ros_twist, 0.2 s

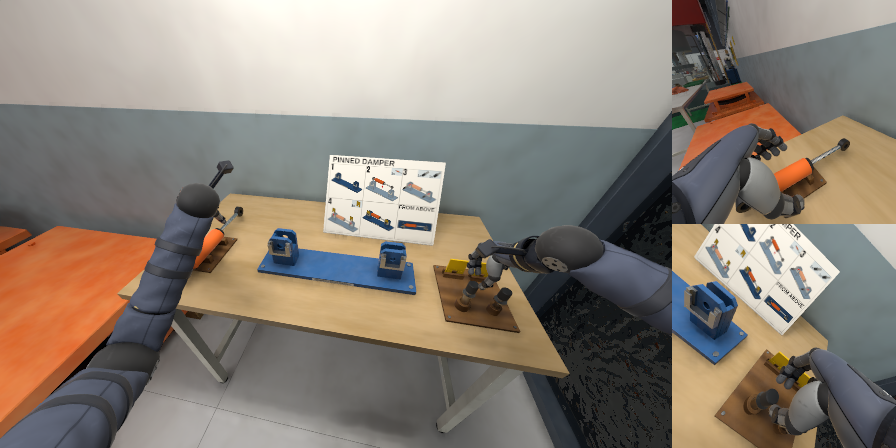R 504 -340 136, 0 0 -100, 100 -6 0, 29, tips 15 24 124, 24 69 125, 7 69 125, -10 40 66, -21 39 60. L 658 375 203, 53 2 -85, -31 -93 -21, 66, tips 15 -7 124, 21 -87 126, 4 -88 125, -12 -88 122, -27 -88 110. Head 1 37. Camera 137 2 569, 80 2 -60, 2 -100 0

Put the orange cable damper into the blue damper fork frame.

right_twist: {linear: {x: 0.000, y: 0.000, z: 0.000}, angular: {x: 0.00, y: 0.00, z: 0.00}}
right_gripper: {position: 0.030}
right_thumb: {thumb_x: 0.000, thumb_y: 0.000, thumb_z: 0.000}
right_index: {index_x: 0.000, index_y: 0.000, index_z: 0.000}
right_middle: {middle_x: 0.000, middle_y: 0.000, middle_z: 0.000}
right_ring: {ring_x: 0.000, ring_y: 0.000, ring_z: 0.000}
right_little: {little_x: 0.000, little_y: 0.000, little_z: 0.000}
left_twist: {linear: {x: 0.057, y: 0.111, z: -0.091}, angular: {x: 0.21, y: 0.54, z: 0.36}}
left_gripper: {position: 0.066}
left_thumb: {thumb_x: 0.000, thumb_y: 0.000, thumb_z: 0.000}
left_index: {index_x: 0.000, index_y: 0.000, index_z: 0.000}
left_middle: {middle_x: 0.000, middle_y: 0.000, middle_z: 0.000}
left_ring: {ring_x: 0.000, ring_y: 0.000, ring_z: 0.000}
left_little: {little_x: 0.000, little_y: 0.000, little_z: 0.000}
head: {pan: 0.00, tilt: 0.00}
